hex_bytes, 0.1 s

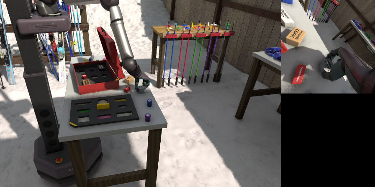R 22 663 1140, 0 100 0, 71 0 70, 43, tips 15 16 125, 24 74 126, 6 74 126, -10 40 66, -21 39 59. Base. Camera 1471, 1 52 85, 100 -3 0

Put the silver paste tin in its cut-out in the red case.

8077FC7E5800800800BA68068427ED7FD7DD7F78007DE7F68008008008008007F3800800800
